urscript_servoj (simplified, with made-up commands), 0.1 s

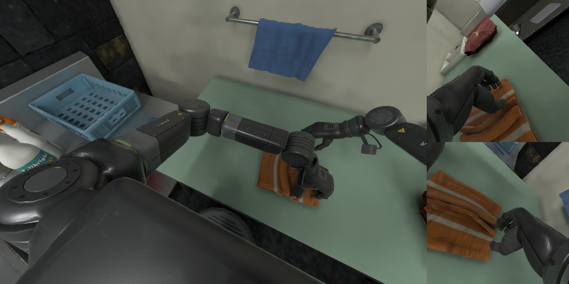R joints 79 42 -90 75 -64 60 115, 525 -181 69, 0 0 -100, 8 100 0, 35, tips 15 22 125, 20 72 125, 4 72 125, -13 72 122, -28 74 110. L joints 70 4 -88 96 64 -53 6, 328 -195 69, 0 -5 -100, -6 100 -5, 35, tips 15 -22 124, 21 -72 125, 4 -72 125, -13 -73 122, -28 -75 109. Torso joints 298. Base. Head 26 54. Camera 76 29 576, 49 25 -83, 43 -90 -2
right: servoj([1.3871, 0.7412, -1.5645, 1.3069, -1.1121, 1.0420, 2.0152])
right: rq_move(161)
right: set_thumb([0.015, 0.022, 0.125])
right: set_index([0.020, 0.072, 0.125])
right: set_middle([0.004, 0.072, 0.125])
right: set_ring([-0.013, 0.072, 0.122])
right: set_little([-0.028, 0.074, 0.110])
left: servoj([1.2153, 0.0669, -1.5378, 1.6780, 1.1182, -0.9193, 0.1008])
left: rq_move(163)
left: set_thumb([0.015, -0.022, 0.124])
left: set_index([0.021, -0.072, 0.125])
left: set_middle([0.004, -0.072, 0.125])
left: set_ring([-0.013, -0.073, 0.122])
left: set_little([-0.028, -0.075, 0.109])
set_torso([0.298])
set_base([0.000, 0.000, 0.0000])
set_head([0.4492, 0.9492])

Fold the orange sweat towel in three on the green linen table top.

right: servoj([1.3871, 0.7358, -1.5653, 1.3046, -1.1135, 1.0400, 2.0181])
right: rq_move(162)
right: set_index([0.021, 0.072, 0.125])
right: set_middle([0.004, 0.073, 0.125])
left: servoj([1.2147, 0.0722, -1.5381, 1.6840, 1.1174, -0.9192, 0.1011])
left: rq_move(164)
left: set_index([0.021, -0.071, 0.125])
left: set_ring([-0.013, -0.072, 0.122])
left: set_little([-0.028, -0.074, 0.109])
set_base([0.000, 0.000, -0.0001])
